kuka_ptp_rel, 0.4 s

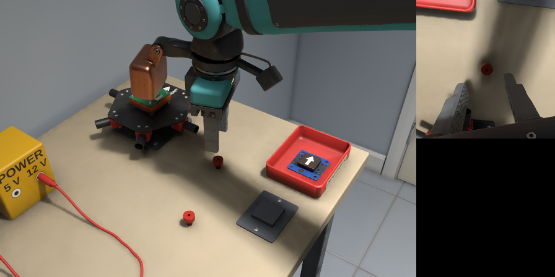R joints 6 5 103 0 71 -25, 697 -64 872, 1 0 -100, -32 95 0, 44. Camera 372 392 1329, 46 -61 -64, -81 -58 -2

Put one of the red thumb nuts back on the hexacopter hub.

PTP_REL {A1 -0.01, A2 0.07, A3 0.38, A4 0.00, A5 -0.46, A6 0.01}
